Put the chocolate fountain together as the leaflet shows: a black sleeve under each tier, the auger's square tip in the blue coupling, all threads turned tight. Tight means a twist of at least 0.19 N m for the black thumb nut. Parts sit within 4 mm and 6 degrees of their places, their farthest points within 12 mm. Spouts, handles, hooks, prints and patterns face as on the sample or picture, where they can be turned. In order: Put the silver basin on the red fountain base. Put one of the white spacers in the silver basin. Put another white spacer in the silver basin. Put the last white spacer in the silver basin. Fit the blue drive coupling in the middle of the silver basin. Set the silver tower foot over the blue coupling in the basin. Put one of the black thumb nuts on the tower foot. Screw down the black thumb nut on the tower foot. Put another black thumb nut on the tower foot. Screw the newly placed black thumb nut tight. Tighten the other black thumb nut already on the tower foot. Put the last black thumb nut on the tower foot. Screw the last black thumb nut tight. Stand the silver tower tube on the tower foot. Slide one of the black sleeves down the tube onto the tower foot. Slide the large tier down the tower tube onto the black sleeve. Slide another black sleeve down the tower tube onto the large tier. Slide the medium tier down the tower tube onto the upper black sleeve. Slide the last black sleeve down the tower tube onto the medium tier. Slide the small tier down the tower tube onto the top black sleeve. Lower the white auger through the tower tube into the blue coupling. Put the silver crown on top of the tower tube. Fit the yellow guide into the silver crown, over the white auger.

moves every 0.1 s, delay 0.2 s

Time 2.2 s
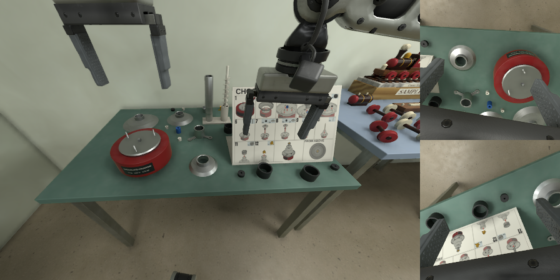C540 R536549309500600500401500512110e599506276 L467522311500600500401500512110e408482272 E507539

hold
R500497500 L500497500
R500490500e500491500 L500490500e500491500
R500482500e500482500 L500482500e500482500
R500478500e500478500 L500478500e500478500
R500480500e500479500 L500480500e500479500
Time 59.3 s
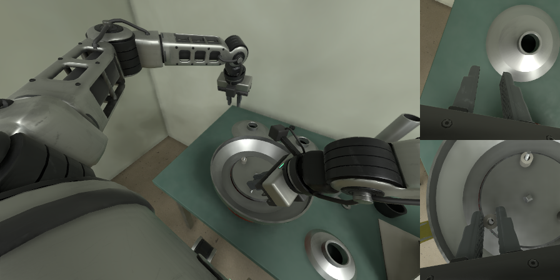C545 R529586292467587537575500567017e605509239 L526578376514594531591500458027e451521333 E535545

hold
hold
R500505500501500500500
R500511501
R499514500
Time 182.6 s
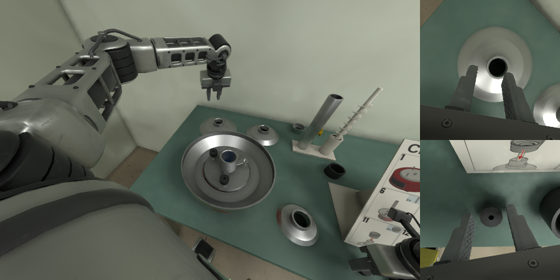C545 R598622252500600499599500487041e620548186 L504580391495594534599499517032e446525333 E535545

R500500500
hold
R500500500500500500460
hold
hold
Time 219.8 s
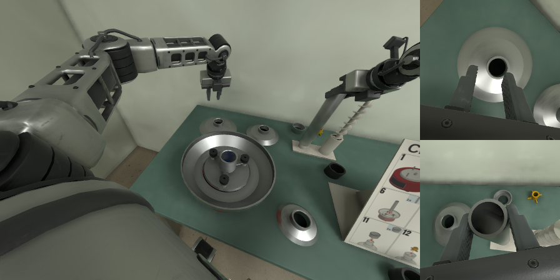C545 R607557358505571570600500493042e600535249 L504580391495594534599500517032e446525333 E535545

R461464481501493500500
R453468478501492500500
R447471476501492501500
R445476474501491501500
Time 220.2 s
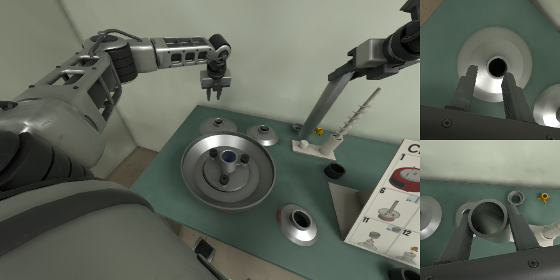C545 R594541352500571570600500500042e602528247 L504580391495594534599499517032e446525333 E535545

R444479473501491500500
R443483473501491500500
R442485473501491500500
R442486472501491500500e494495506
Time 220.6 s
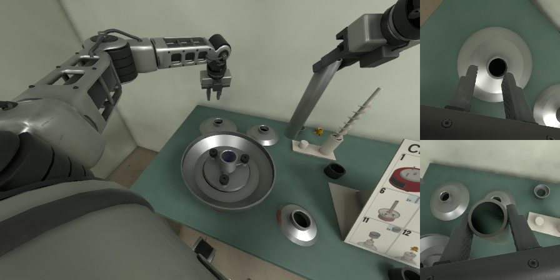C545 R571531341491571570599500513042e605524244 L504580391495594534599499517032e446525333 E535545

R441486472500490500500
R442486473500490501500
R442486473501491501500
R442486472501491500500
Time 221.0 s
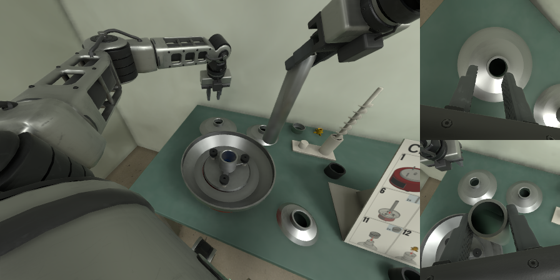C545 R546526329481571568596500526042e602521247 L504580391495594534599499517032e446525333 E535545

R445488473501491500500
R452490477501492500500
R465497483501494500500
R479505489500496500500
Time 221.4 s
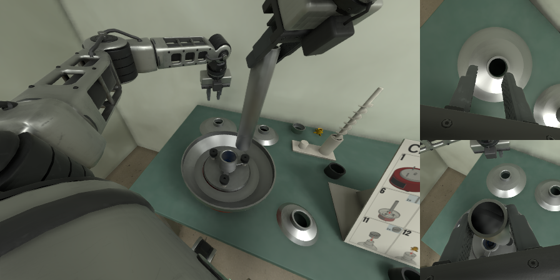C545 R522521318473571565592500538042e595516252 L504579391495594534599499517032e446525333 E535545

R491507495
R497504498
hold
hold
